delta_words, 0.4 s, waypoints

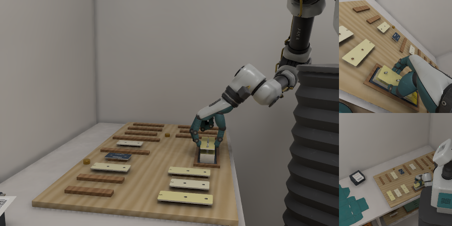R 122 270 907, -2 100 1, -99 -2 14, 36, tips 15 21 124, 24 72 125, 7 72 125, -10 43 56, -22 42 51. Base. Camera 341, 0 20 98, 100 -2 0

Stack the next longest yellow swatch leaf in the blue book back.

R right 1 down 10 close 15t502523494i499489498m499488496r500500500l500500500 B500500500
